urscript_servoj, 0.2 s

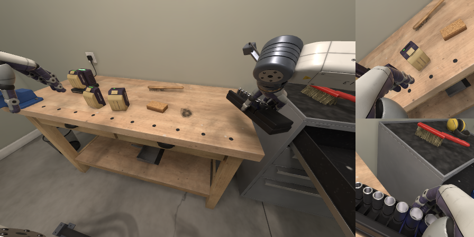R joints 128 37 -108 109 -100 97 -47, 564 -184 238, 31 16 -94, 46 -89 0, 69, tips 15 6 125, 21 89 126, 4 89 125, -13 89 122, -28 95 107. L joints 9 87 48 112 96 -110 22, 353 460 315, 0 0 -100, -100 0 0, 96, tips 15 12 123, 21 -106 124, 4 -106 125, -13 -107 122, -28 -104 102. Torso joints 546. Base. Head 12 38. Camera 136 20 475, 77 16 -62, 20 -98 0
servoj([2.2395, 0.6537, -1.8854, 1.8980, -1.7483, 1.6857, -0.8124]) # right
rq_move(73) # right
set_thumb([0.015, 0.006, 0.125]) # right
set_index([0.021, 0.089, 0.126]) # right
set_middle([0.004, 0.089, 0.125]) # right
set_ring([-0.013, 0.089, 0.122]) # right
set_little([-0.028, 0.095, 0.107]) # right
servoj([0.1616, 1.5203, 0.8382, 1.9634, 1.6686, -1.9117, 0.3797]) # left
rq_move(0) # left
set_thumb([0.015, 0.012, 0.123]) # left
set_index([0.021, -0.106, 0.124]) # left
set_middle([0.004, -0.106, 0.125]) # left
set_ring([-0.013, -0.107, 0.122]) # left
set_little([-0.028, -0.104, 0.102]) # left
set_torso([0.546])
set_base([0.000, 0.000, 0.0000])
set_head([0.2019, 0.6640])

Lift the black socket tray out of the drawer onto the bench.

servoj([2.2434, 0.6621, -1.8838, 1.9046, -1.7500, 1.6858, -0.8123]) # right
rq_move(112) # right
set_thumb([0.015, 0.050, 0.115]) # right
set_index([0.020, 0.064, 0.124]) # right
set_middle([0.004, 0.075, 0.123]) # right
set_ring([-0.012, 0.083, 0.122]) # right
set_little([-0.029, 0.093, 0.108]) # right
servoj([0.1620, 1.5254, 0.8385, 1.9674, 1.6722, -1.9124, 0.3844]) # left
set_base([0.002, 0.042, 0.0718])
